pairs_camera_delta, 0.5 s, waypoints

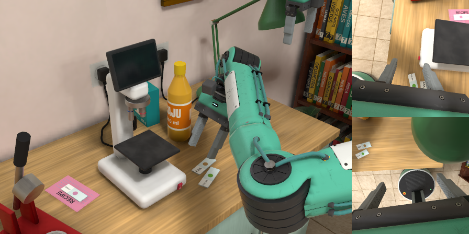R 325 -222 1003, 0 85 52, 66 -39 64, 110. L 64 72 895, -39 90 18, -62 -40 67, 55. Camera 681, 1 -85 -52

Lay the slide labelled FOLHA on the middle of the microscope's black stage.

R: position x=+0 y=+0 z=+0 rotation rx=+0.0 ry=+0.0 rz=+0.1 | L: position x=+33 y=+48 z=+115 rotation rx=-5.1 ry=-22.0 rz=-7.7
